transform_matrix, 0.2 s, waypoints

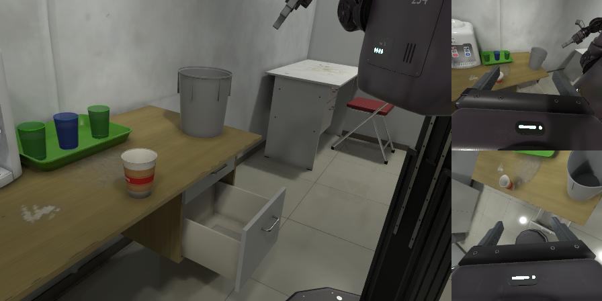R 198 -440 1196, 58 17 -80, -22 -91 -35, 99. L 347 103 1286, 25 -94 -25, -95 -28 13, 110. Camera 651 603 1231, -27 -88 -40, -96 25 8
right matrix: 0.788 -0.217 0.576 0.198 -0.377 -0.910 0.173 -0.440 0.487 -0.354 -0.799 1.196; gripper: 0.099
left matrix: 0.190 -0.951 0.245 0.347 -0.205 -0.283 -0.937 0.103 0.960 0.128 -0.249 1.286; gripper: 0.110

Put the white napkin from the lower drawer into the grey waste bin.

right matrix: 0.779 -0.273 0.564 0.194 -0.398 -0.911 0.110 -0.453 0.484 -0.310 -0.818 1.170; gripper: 0.075
left matrix: 0.189 -0.951 0.246 0.347 -0.205 -0.283 -0.937 0.103 0.960 0.127 -0.249 1.286
